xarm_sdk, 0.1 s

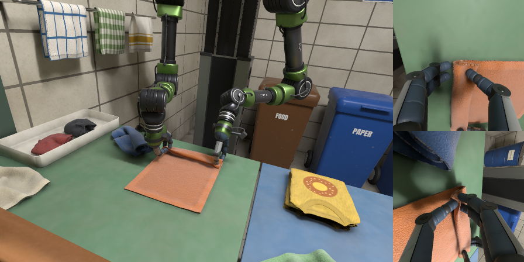R 336 -88 836, -65 0 -76, -76 0 65, 0, tips 0 -10 146, 12 7 148, -12 7 148. L 299 117 824, 12 0 -99, 99 0 12, 28, tips 0 22 145, 12 -23 147, -12 -23 146. Base. Camera 1011 264 1273, -86 -29 -43, -36 93 8
right.set_servo_cartesian([336.4, -88.1, 836.4, 139.1, 0.0, -90.0])
right.set_gripper_position(0)
right.move_thumb(0.0, -10.0, 145.7)
right.move_index(11.5, 6.9, 148.0)
right.move_middle(-11.5, 7.1, 148.1)
left.set_servo_cartesian([298.9, 117.1, 823.9, 173.2, 0.2, 90.0])
left.set_gripper_position(188)
left.move_thumb(0.0, 22.4, 145.3)
left.move_index(11.5, -22.7, 146.6)
left.move_middle(-11.5, -22.7, 146.4)
base.move(0.0, 0.0, 0.0)

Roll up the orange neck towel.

right.set_servo_cartesian([336.5, -88.1, 836.3, 139.1, 0.0, -90.0])
right.set_gripper_position(1)
right.move_thumb(0.0, 2.3, 140.6)
right.move_index(11.5, -5.2, 142.6)
right.move_middle(-11.5, -4.3, 142.9)
left.set_servo_cartesian([301.3, 117.2, 823.5, 174.2, 0.1, 90.0])
left.set_gripper_position(129)
left.move_thumb(0.0, 17.4, 145.3)
left.move_index(11.5, -18.3, 146.6)
left.move_middle(-11.5, -18.4, 146.4)
base.move(0.2, 0.0, 0.0)
